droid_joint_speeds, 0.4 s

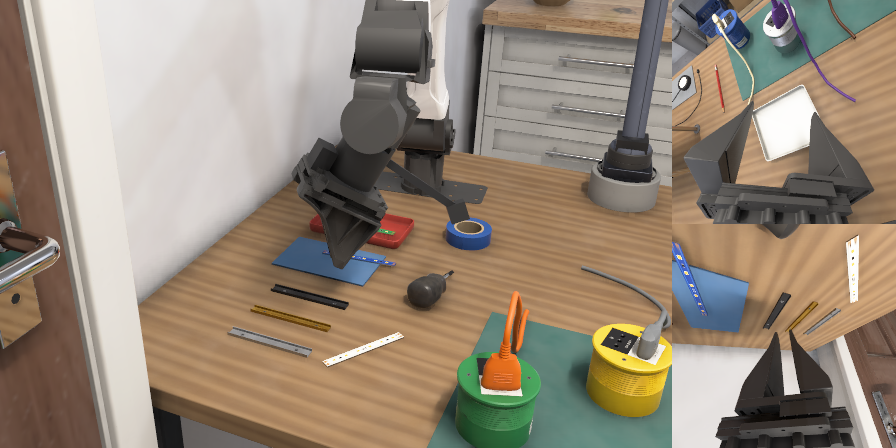R joints 5 12 104 50 118 61, 420 -313 846, 24 -44 -86, 87 50 -1, 15. L joints -27 -56 156 38 65 115, 296 299 905, 73 -10 -67, -53 -70 -48, 75. Camera 1135 -68 1282, -84 -29 -46, -33 94 0

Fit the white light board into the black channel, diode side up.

[0.08, 0.52, -0.60, -0.29, -0.11, -0.55, 0.80, 0.00, 0.00, 0.00, 0.00, 0.00, 0.00, 0.00]
